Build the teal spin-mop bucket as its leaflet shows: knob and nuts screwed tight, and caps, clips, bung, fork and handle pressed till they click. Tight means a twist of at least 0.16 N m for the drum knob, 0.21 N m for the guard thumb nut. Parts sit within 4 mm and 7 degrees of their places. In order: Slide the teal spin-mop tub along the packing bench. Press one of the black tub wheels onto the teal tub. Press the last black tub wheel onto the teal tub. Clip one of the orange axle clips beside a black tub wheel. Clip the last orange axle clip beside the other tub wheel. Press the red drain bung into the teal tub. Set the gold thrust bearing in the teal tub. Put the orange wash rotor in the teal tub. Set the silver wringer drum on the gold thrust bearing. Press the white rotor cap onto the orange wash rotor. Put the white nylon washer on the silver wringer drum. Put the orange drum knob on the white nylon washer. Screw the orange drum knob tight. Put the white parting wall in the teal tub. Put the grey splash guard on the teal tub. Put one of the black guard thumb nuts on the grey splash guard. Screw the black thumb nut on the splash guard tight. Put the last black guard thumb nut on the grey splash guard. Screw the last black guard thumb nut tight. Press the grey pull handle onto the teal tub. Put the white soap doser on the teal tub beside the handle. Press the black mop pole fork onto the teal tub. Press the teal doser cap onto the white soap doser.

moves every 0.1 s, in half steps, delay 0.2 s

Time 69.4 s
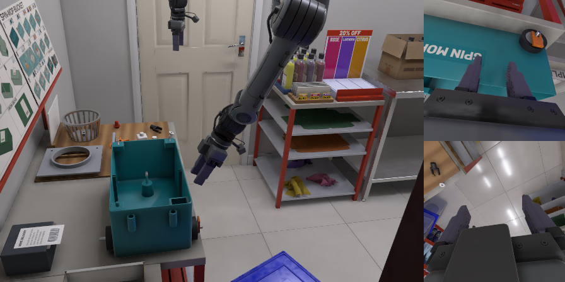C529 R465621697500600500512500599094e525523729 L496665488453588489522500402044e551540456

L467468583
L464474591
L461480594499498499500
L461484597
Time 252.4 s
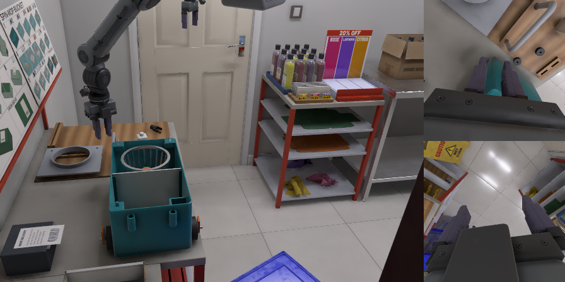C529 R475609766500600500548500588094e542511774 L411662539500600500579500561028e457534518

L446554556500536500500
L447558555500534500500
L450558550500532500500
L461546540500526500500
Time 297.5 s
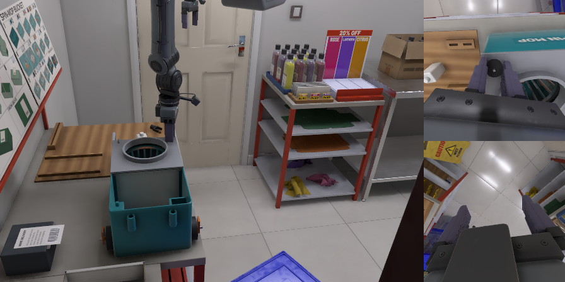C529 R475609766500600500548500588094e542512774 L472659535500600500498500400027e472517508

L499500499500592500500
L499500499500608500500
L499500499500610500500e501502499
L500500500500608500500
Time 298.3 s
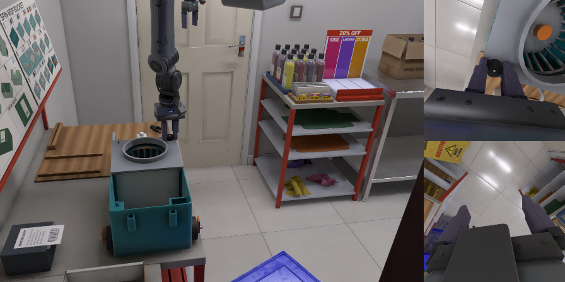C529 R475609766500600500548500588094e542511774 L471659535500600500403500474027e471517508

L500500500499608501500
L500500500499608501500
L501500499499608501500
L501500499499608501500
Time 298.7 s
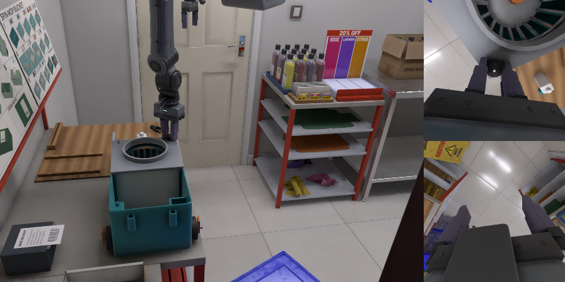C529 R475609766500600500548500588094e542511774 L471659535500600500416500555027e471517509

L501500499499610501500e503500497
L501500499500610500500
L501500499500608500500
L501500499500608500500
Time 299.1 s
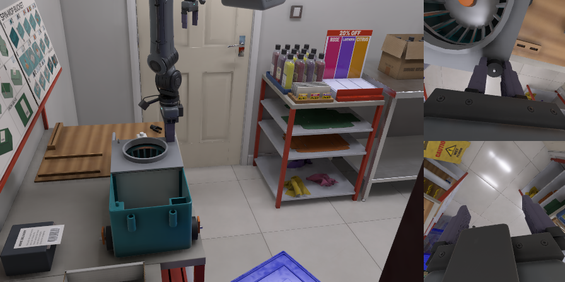C529 R475609766500600500548500588094e542511774 L471659535500600500485500599027e470517509

L501500499500608500500
L501500499500610500500
L501500499500610500500
L501500499500608500500
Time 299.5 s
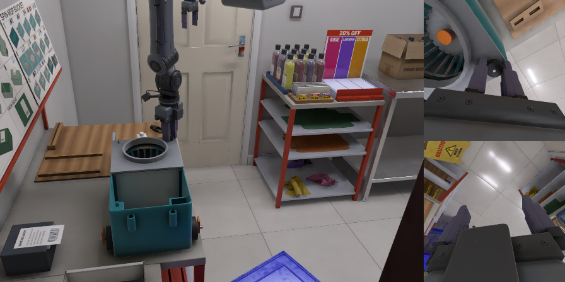C529 R475609766500600500548500588094e542511774 L471659535500600500563500578027e470517509

L500500497500608500500
L500500497500608500500
L500500497500602500510
L500500497500564500508
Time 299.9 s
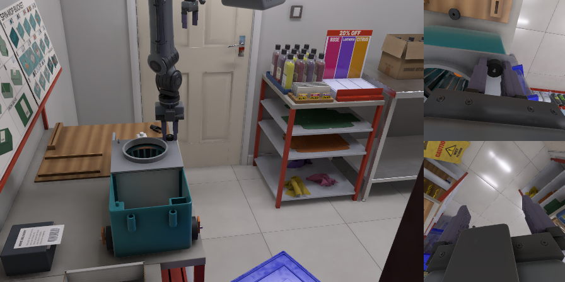C529 R475609767500600500548500588094e542511774 L471659535500600500600500505027e469517509

hold
L500500497500502500500
hold
hold
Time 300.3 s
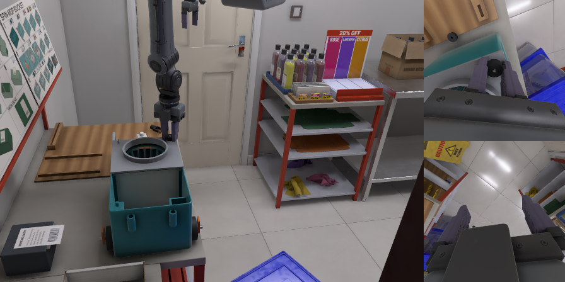C529 R475609766500600500548500588094e542511774 L471659535500600500594500467029e469517509

L499500501500492500500
L499500501500454500500e509502495
L500500500500418500500
L500500500501426501500
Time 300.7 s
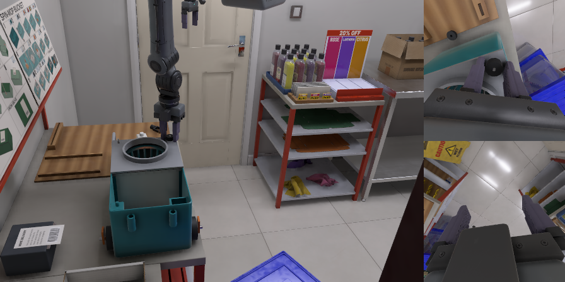C529 R475609766500600500548500588094e542511774 L472659534500600500597500474035e469517509

L501500501500450500500
L500500500500460500500
L499500501500464500500
L500500500500466500500
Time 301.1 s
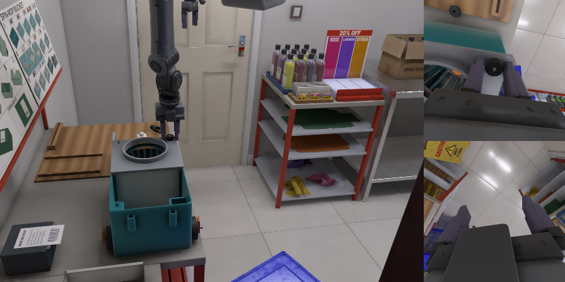C529 R475609766500600500548500588094e542511774 L472659535500600500597500524035e470517509

L499500501500460500500
L500500500500434500500
L500500500500406500500
L500500500500394500500
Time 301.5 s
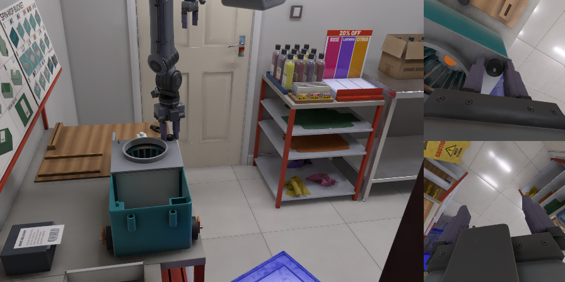C529 R475609766500600500548500588094e542511774 L471659534500600500584500554035e470518509

L500500500500392500500
L500500500500392500500
L500500500500390500500
L500500500500390500500
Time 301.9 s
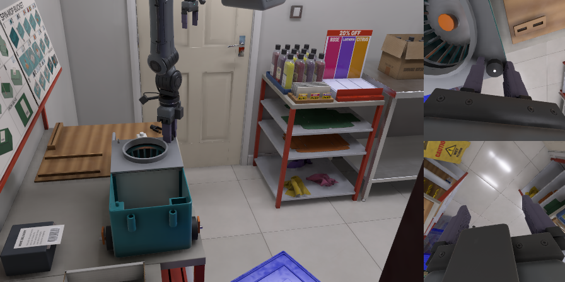C529 R475609766500600500548500588094e542511774 L471659534500600500520500598035e470518509

L500500500500392500500
L500500500500392500500
L500500500500390500500
L500500500500390500500e509502495
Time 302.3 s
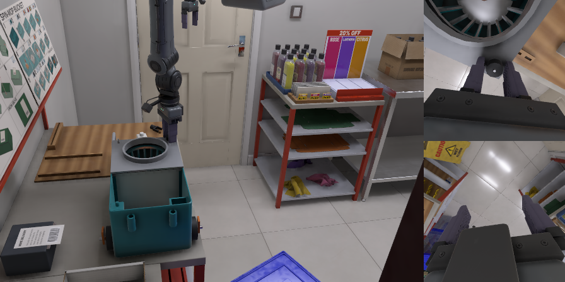C529 R475609766500600500548500588094e542511774 L471659535500600500440500580035e470518509

L500500500500392500500
L500500500500392500500
L501500499500392500500
L501500499500392500500
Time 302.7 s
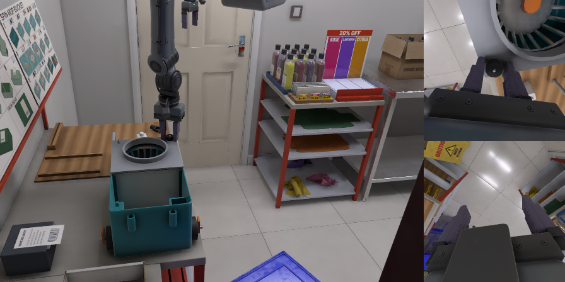C529 R475609766500600500548500588094e542512774 L471659535500600500400500509035e471518508

L500500500500390500500
L500500500500390500500
L500500500500392500480
L500500500500392500500
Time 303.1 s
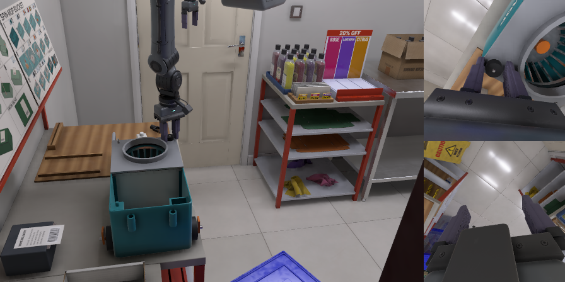C529 R475609766500600500548500588094e542512774 L471659534500600500427500432035e472518508

L500500500500398500500
L500500500500438500500
hold
hold
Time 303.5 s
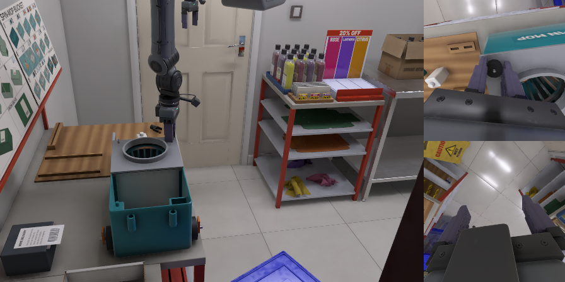C529 R475609766500600500548500588094e542512774 L472659535500600500494500400027e472518508

hold
L499500499500542500500
L499500499500584500500
L499500499500596500500
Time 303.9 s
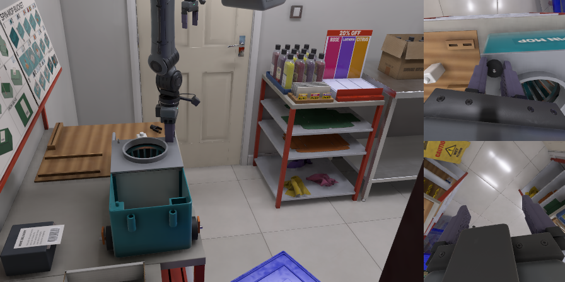C529 R475609766500600500548500588094e542512774 L472659535500600500493500400027e472518508

L499500499500598500500
L499500499500598500500e503500497
L500500500500598500500
L500500500500598500500
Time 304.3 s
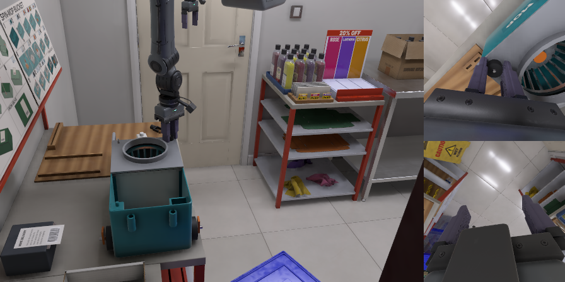C529 R475609766500600500548500588094e542512774 L472659534500600500428500431027e471518508

L500500500500598500500
L500500500500598500500
L500500500500598500500
L500500500500596500500
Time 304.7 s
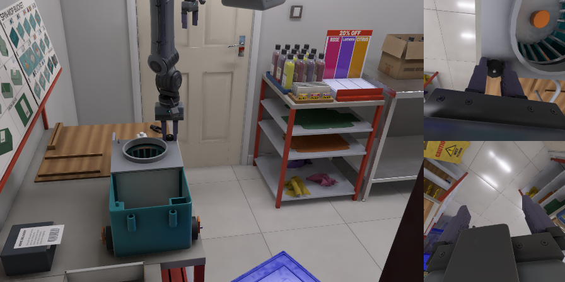C529 R475609766500600500548500588094e542511774 L471659534500600500400500499027e471518508

L500500500500596500500
L500500500500598500500
L501500499500596500500
L501500499500582500500
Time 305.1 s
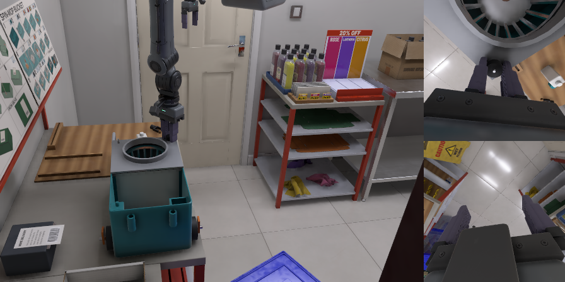C529 R475609766500600500548500588094e542511774 L471659534500600500426500567027e470518509

L501500499500566500500
L501500499500558500500
L501500499500558500500
L501500499500558500500e504500496
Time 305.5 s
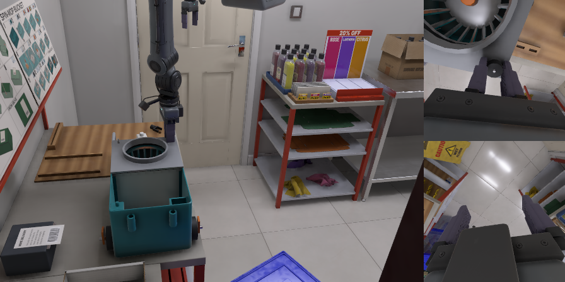C529 R475609766500600500548500588094e542511774 L471659535500600500476500597027e470518509

L501500499500558500500
L501500499500558500500
L501500499499556501500
L500500500500492500500
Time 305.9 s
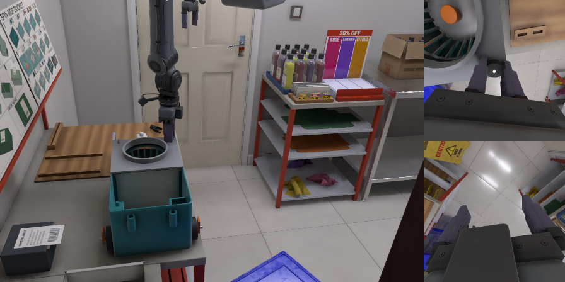C529 R475609766500600500548500588094e542511774 L471659535500600500519500598027e470518509

hold
L499500501500488500500
hold
hold
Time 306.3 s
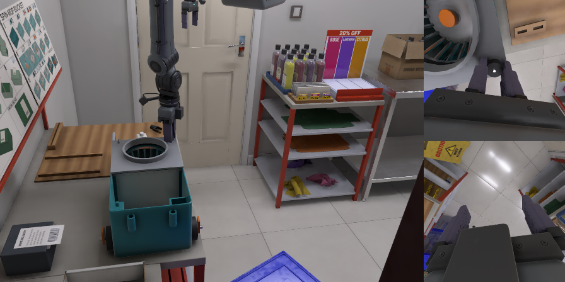C529 R475609766500600500548500588094e542511774 L471659535500600500522500598026e470518509

L497500500500518500500
L497500500500538500500
L499500499500550500500
L500500500500550500500
L501500499500532500500
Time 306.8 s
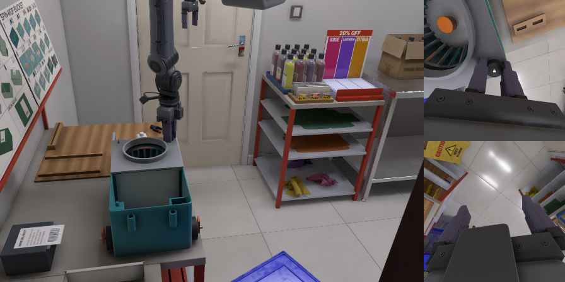C529 R475609766500600500548500588094e542511774 L471659535500600500538500593027e470518509

hold
hold
L500500500500504500510
hold
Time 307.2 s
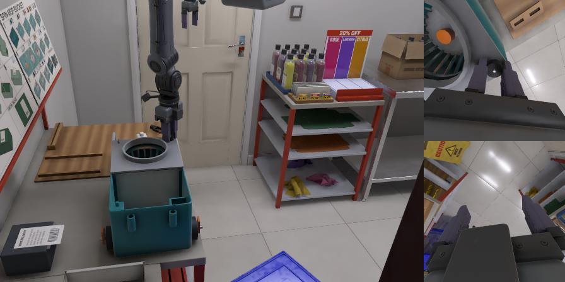C529 R475609766500600500548500588094e542511774 L471659535500600500553500585027e470518509

hold
hold
hold
hold
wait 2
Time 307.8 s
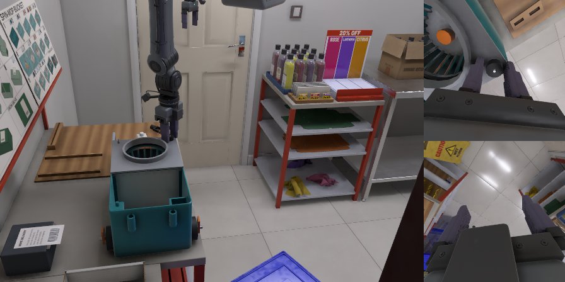C529 R475609766500600500548500588094e542511774 L471659535500600500554500584037e470518509

L500482500
L497464500500500500509
L490460501499504499500
L483468505497512497500
L473482506496518496500
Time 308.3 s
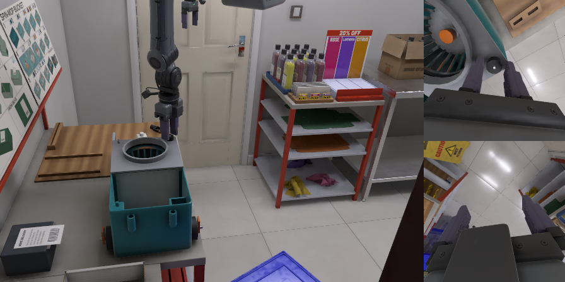C529 R475609766500600500548500588094e542511774 L471655535500600500554500584037e471514508

L468496507495522494500
L467502508495524494500
L468502507495524494500
L468502507495524494500
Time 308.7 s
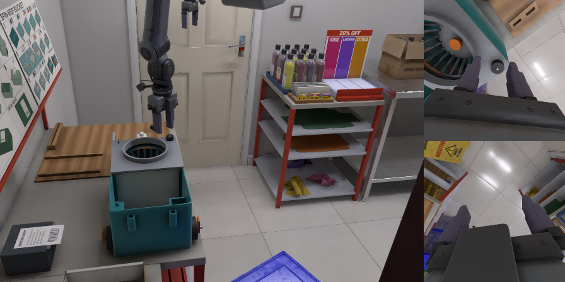C529 R475609766500600500548500588094e542511774 L466651536503600497565501576046e472512508

L468502507495524494500
L468502507493522495500
L467502505493522495500
L467506505495524497500
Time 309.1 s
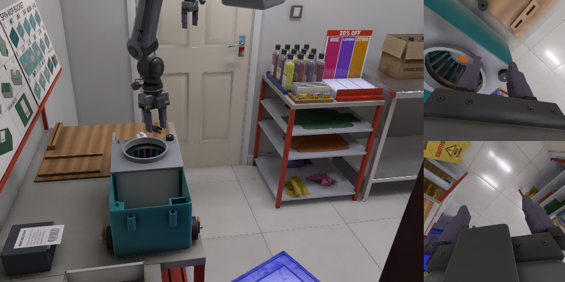C529 R475609766500600500548500588094e542511774 L459651538506599492578500563046e469516509

L467510505495524497500
L466514507493526495500
L461518508492528497500
L463526506492526497500
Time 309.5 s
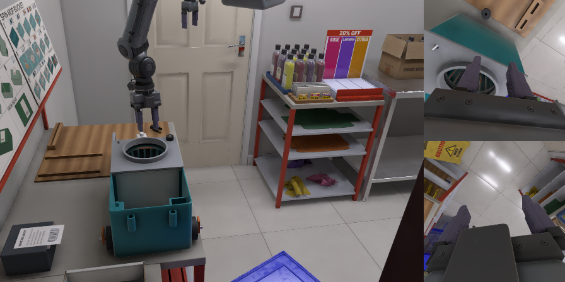C529 R475609766500600500548500588094e542511774 L451653539507599486588500548046e466522511

L468536507492522497500
L476548506493518498500
L481558503496514498500
L487564501497510500500
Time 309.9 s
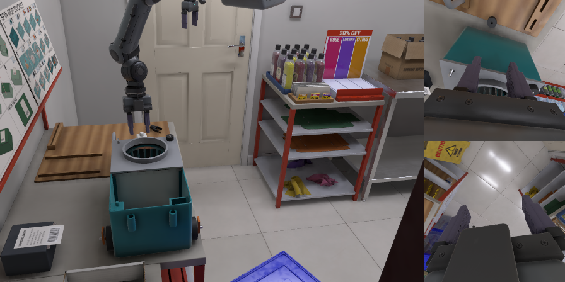C529 R475609766500600500548500588094e542511774 L443659540507597479596500529046e461531515

L489568502499506501500e481548530
L493568504499504501500
L491564502499504501500
L499556499
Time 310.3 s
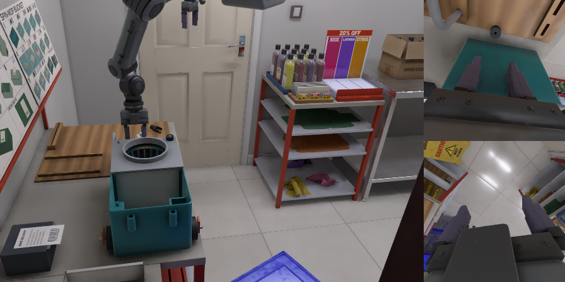C529 R475609766500600500548500588094e542511774 L440673541505597476598500521046e456543521

L500544500
L500524500
hold
hold
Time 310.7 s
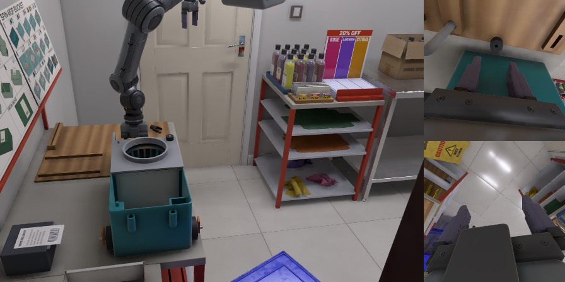C529 R475609766500600500548500588094e542511774 L439685541505597475598500520046e455552527

hold
L500518503
L499538501
L501546501
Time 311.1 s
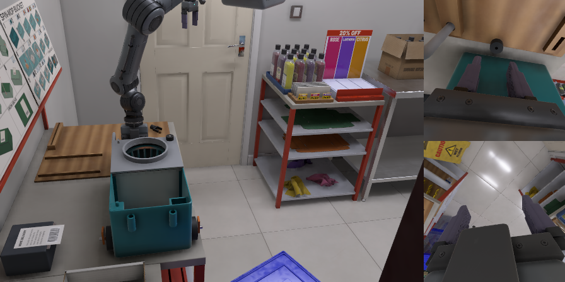C529 R475609766500600500548500588094e542511774 L439686541505597475598500520046e455553528

L503546500
L501542501
L501532501499500499469
L500516500
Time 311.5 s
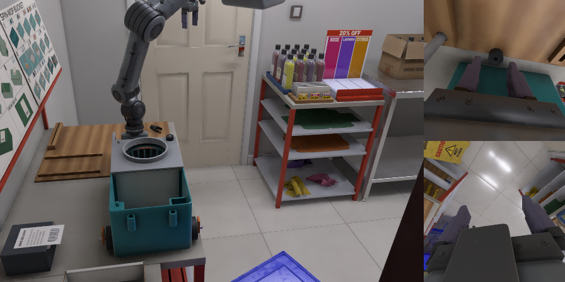C529 R475609766500600500548500588094e542511774 L439696541505597475598500520046e455560532

L499504499500502500500
hold
L501500499
hold
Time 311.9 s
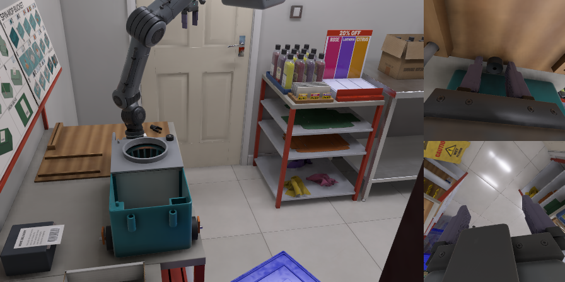C529 R475609766500600500548500588094e542511774 L439700542505597474598500519034e455564535

hold
hold
hold
L500478500
L499456501
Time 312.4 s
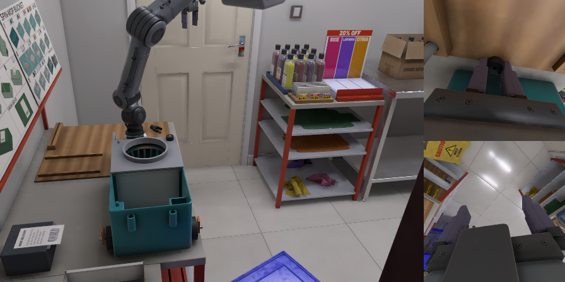C529 R475609766500600500548500588094e542511774 L439700541505597475598500519026e455564535

L496448498
L500450500
L500446500
L499442499500498500500
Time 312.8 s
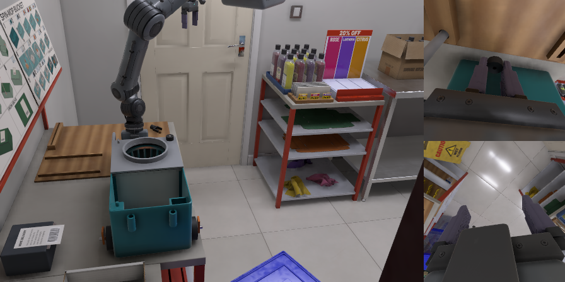C529 R475609766500600500548500588094e542511774 L439691541505597475598500519026e455558531

L499436499500492500500
L500432497500488500500
L499432496500486497500
L499438496500484497500
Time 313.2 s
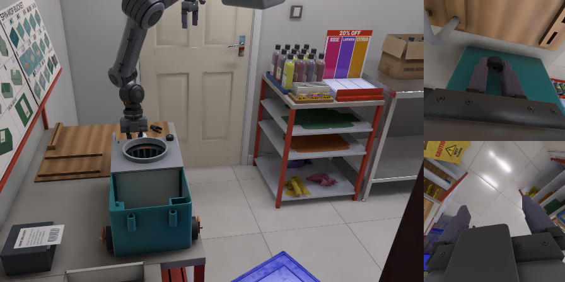C529 R475609766500600500548500588094e542511774 L439677541505597475597501523026e455548525

L497444497500482500500
L499448496500482500500
L499452496500480500500
L497458494500476500500
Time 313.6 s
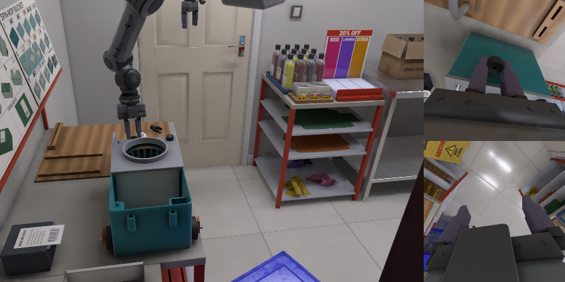C529 R475609766500600500548500588094e542511774 L439663540509597476594500535026e457538519

L497470494499474499500
L497484494499474499500
L497490494500474500500
L497492494500474500500
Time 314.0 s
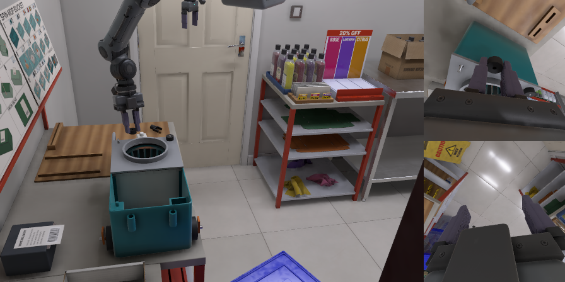C529 R475609766500600500548500588094e542511774 L438655539514597478586500552026e459532517

L497494494500472500500
L496496496500472500500
L496496493500472500500
L497496494500472500500
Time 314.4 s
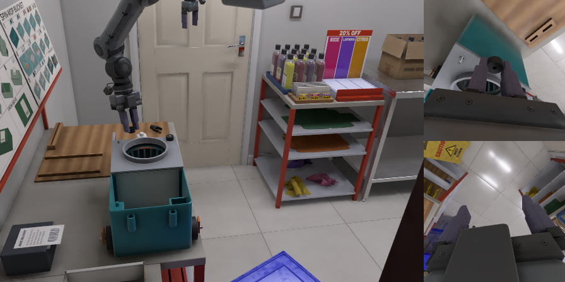C529 R475609766500600500548500588094e542511774 L438654538518597481573500569026e459531516

L497496494500472500500
L497496494500472500500
L497496494500470500500
L496496493500468500500
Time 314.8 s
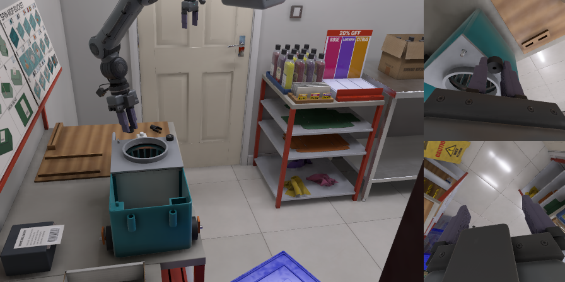C529 R475609766500600500548500588094e542511774 L437653537522597485556500583026e459530516

L495496494500468500500
L495496494500466500500
L495496494500466500500
L496494493500468500500
